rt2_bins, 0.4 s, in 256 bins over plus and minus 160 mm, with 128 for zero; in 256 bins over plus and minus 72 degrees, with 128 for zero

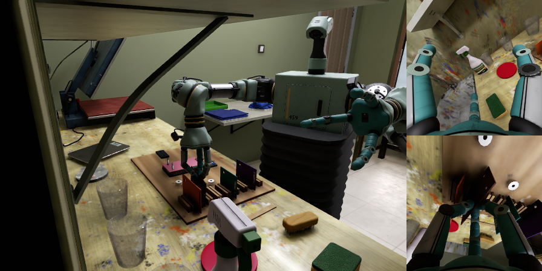R 580 -148 82, 9 14 -99, -86 52 0, 0, tips 0 -8 147, 7 5 146, -5 5 146. L 541 198 287, 91 -40 -8, -41 -90 -16, 142, tips 0 82 147, 71 -41 147, -71 -41 147. Base. Camera 1116 298 445, -74 -59 -32, -62 78 -1

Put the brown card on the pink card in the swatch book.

0 117 100 164 135 122 152 255 128 128 128 128 128 128 127 127 128 128 129 128 128 128 128 0 128 128 128 128 128 128 128 128 128 128 128 128
